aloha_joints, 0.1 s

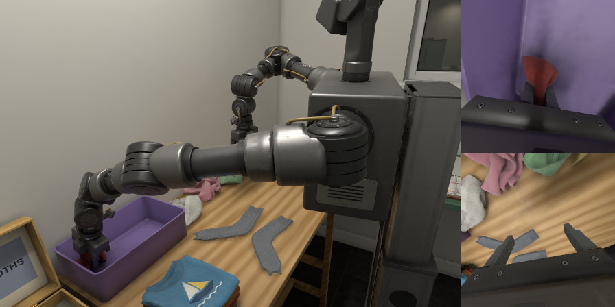R joints 110 42 -115 126 -72 5 18, 432 -280 192, 0 0 -100, -44 -90 0, 100. L joints 84 11 -133 38 -39 21 -147, 741 270 30, 27 -5 -96, -94 19 -28, 14. Torso joints 753. Base. Camera 51 788 662, 36 -86 -37, -93 -37 -4
[1.467, 0.196, -2.324, 0.664, -0.685, 0.363, -2.559, 0.13, 1.911, 0.732, -2.012, 2.202, -1.255, 0.082, 0.313, 0.91, 0.753, 0.000, 0.000, 0.000]

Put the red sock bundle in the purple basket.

[1.467, 0.196, -2.327, 0.663, -0.682, 0.367, -2.565, 0.50, 1.911, 0.732, -2.012, 2.202, -1.255, 0.082, 0.313, 0.91, 0.753, 0.000, 0.000, 0.000]
